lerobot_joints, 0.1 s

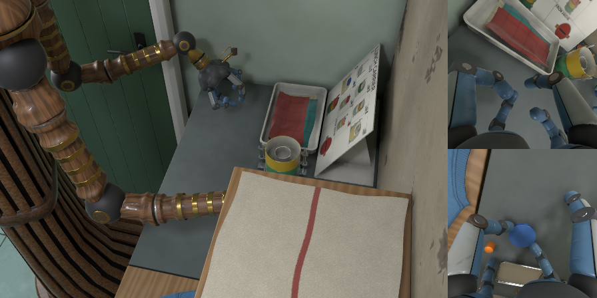R joints 62 11 -43 92 8 -99 -59, 553 -467 828, 0 0 -100, 76 65 0, 55, tips 0 -38 174, 116 0 177, 0 37 174, -116 0 177. L joints -30 -5 27 107 27 -68 138, 651 114 906, 52 -42 -74, 53 -52 67, 27, tips 0 20 172, 34 0 132, 0 -27 179, -34 0 132. Torso joints 540. Base. Camera 323 -1169 2155, 13 65 -75, 96 -27 -6
{"right_j1.pos": 62.5, "right_j2.pos": 11.0, "right_j3.pos": -43.3, "right_j4.pos": 91.6, "right_j5.pos": 7.6, "right_j6.pos": -99.3, "right_j7.pos": -58.7, "right_grip.pos": 28, "right_thumb_x.pos": 0.0, "right_thumb_y.pos": -37.9, "right_thumb_z.pos": 173.9, "right_index_x.pos": 116.1, "right_index_y.pos": 0.2, "right_index_z.pos": 176.6, "right_middle_x.pos": 0.4, "right_middle_y.pos": 36.7, "right_middle_z.pos": 174.0, "right_ring_x.pos": -116.1, "right_ring_y.pos": 0.0, "right_ring_z.pos": 176.5, "left_j1.pos": -30.1, "left_j2.pos": -4.8, "left_j3.pos": 27.1, "left_j4.pos": 106.6, "left_j5.pos": 27.0, "left_j6.pos": -67.6, "left_j7.pos": 138.0, "left_grip.pos": 14, "left_thumb_x.pos": 0.0, "left_thumb_y.pos": 19.6, "left_thumb_z.pos": 171.6, "left_index_x.pos": 34.3, "left_index_y.pos": -0.1, "left_index_z.pos": 131.8, "left_middle_x.pos": 0.0, "left_middle_y.pos": -27.0, "left_middle_z.pos": 179.2, "left_ring_x.pos": -34.2, "left_ring_y.pos": 0.0, "left_ring_z.pos": 131.8, "t1.pos": 540.4, "forward.pos": 0.0, "left.pos": 0.0, "turn_left.pos": 0.0}

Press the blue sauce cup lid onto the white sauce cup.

{"right_j1.pos": 62.4, "right_j2.pos": 11.0, "right_j3.pos": -43.3, "right_j4.pos": 91.9, "right_j5.pos": 7.6, "right_j6.pos": -99.6, "right_j7.pos": -58.6, "right_grip.pos": 21, "right_thumb_x.pos": 0.0, "right_thumb_y.pos": -34.4, "right_thumb_z.pos": 173.0, "right_index_x.pos": 115.7, "right_index_y.pos": 0.2, "right_index_z.pos": 176.8, "right_middle_x.pos": 0.4, "right_middle_y.pos": 31.8, "right_middle_z.pos": 172.1, "right_ring_x.pos": -115.7, "right_ring_y.pos": 0.0, "right_ring_z.pos": 176.7, "left_j1.pos": -30.1, "left_j2.pos": -4.8, "left_j3.pos": 27.1, "left_j4.pos": 106.6, "left_j5.pos": 27.0, "left_j6.pos": -67.6, "left_j7.pos": 138.0, "left_grip.pos": 14, "left_thumb_x.pos": 0.0, "left_thumb_y.pos": 19.9, "left_thumb_z.pos": 172.4, "left_index_x.pos": 34.4, "left_index_y.pos": -0.1, "left_index_z.pos": 131.8, "left_middle_x.pos": 0.2, "left_middle_y.pos": -27.0, "left_middle_z.pos": 179.7, "left_ring_x.pos": -34.6, "left_ring_y.pos": 0.0, "left_ring_z.pos": 132.5, "t1.pos": 540.4, "forward.pos": -0.1, "left.pos": -0.1, "turn_left.pos": 0.0}
